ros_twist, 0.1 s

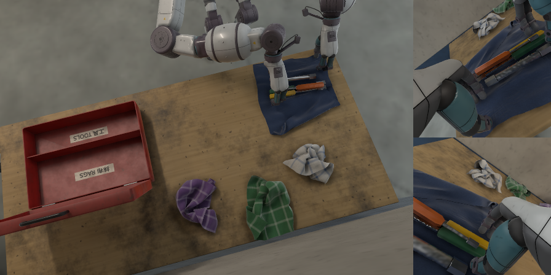R 812 -48 830, -1 -1 -100, 99 -14 0, 55, tips 21 20 153, 30 96 155, 6 96 154. L 732 184 828, 3 -1 -100, -99 12 -3, 38, tips 21 -29 154, 30 -87 155, 6 -87 155. Base. Camera 1279 -448 2020, -29 5 -96, 30 95 -4

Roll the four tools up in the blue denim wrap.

right_twist: {linear: {x: 0.000, y: 0.000, z: 0.000}, angular: {x: 0.00, y: 0.00, z: 0.00}}
right_gripper: {position: 0.055}
right_thumb: {thumb_x: 0.000, thumb_y: 0.000, thumb_z: 0.000}
right_index: {index_x: 0.000, index_y: 0.000, index_z: 0.000}
right_middle: {middle_x: 0.000, middle_y: 0.000, middle_z: 0.000}
left_twist: {linear: {x: 0.000, y: 0.000, z: -0.019}, angular: {x: 0.00, y: 0.00, z: 0.00}}
left_gripper: {position: 0.038}
left_thumb: {thumb_x: 0.000, thumb_y: 0.000, thumb_z: 0.000}
left_index: {index_x: 0.000, index_y: 0.000, index_z: 0.000}
left_middle: {middle_x: 0.000, middle_y: 0.000, middle_z: 0.000}
cmd_vel: {linear: {x: 0.000, y: 0.000}, angular: {z: 0.00}}
